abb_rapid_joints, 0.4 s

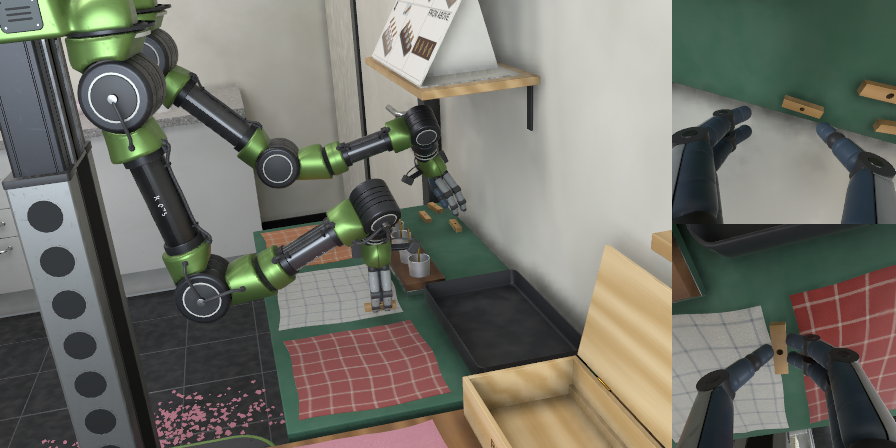R joints 8 6 112 43 -113 106, 480 -212 41, 0 -2 -100, -10 -99 2, 12, tips 0 -20 145, 12 10 146, -12 9 146. L joints -9 38 68 -33 -95 -73, 749 165 71, 36 -14 -92, -9 98 -19, 71, tips 0 45 146, 12 -43 147, -12 -44 147. Torso joints 568. Base. Camera 260 -1405 695, 12 92 -37, 98 -16 -10
T_ROB_R: MoveAbsJ [8.2,5.6,112.3,42.6,-112.8,106.3], vmax, fine, tool0;
T_ROB_R: g_MoveTo 12.3;
T_ROB_R: Set_thumb [0.0,-19.7,145.2];
T_ROB_R: Set_index [11.5,10.1,146.2];
T_ROB_R: Set_middle [-11.5,9.4,146.4];
T_ROB_L: MoveAbsJ [-8.9,37.8,67.6,-33.3,-95.1,-73.2], vmax, fine, tool0;
T_ROB_L: g_MoveTo 71.2;
T_ROB_L: Set_thumb [0.0,44.8,145.9];
T_ROB_L: Set_index [11.5,-43.4,146.9];
T_ROB_L: Set_middle [-11.5,-43.5,146.8];
Set_torso [568.5];
Set_base [0.0,0.0,0.0];

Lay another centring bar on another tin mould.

T_ROB_R: MoveAbsJ [5.7,6.1,114.1,43.5,-111.3,106.8], vmax, fine, tool0;
T_ROB_R: g_MoveTo 0.0;
T_ROB_R: Set_thumb [0.0,-15.6,144.0];
T_ROB_R: Set_index [11.5,6.9,144.9];
T_ROB_R: Set_middle [-11.5,5.5,144.8];
T_ROB_L: MoveAbsJ [-9.0,41.2,60.2,-35.5,-94.0,-76.2], vmax, fine, tool0;
T_ROB_L: g_MoveTo 71.6;
T_ROB_L: Set_thumb [0.0,45.1,145.9];
T_ROB_L: Set_index [11.5,-43.7,146.9];
T_ROB_L: Set_middle [-11.5,-43.5,146.6];
Set_base [-0.1,-0.1,0.0];
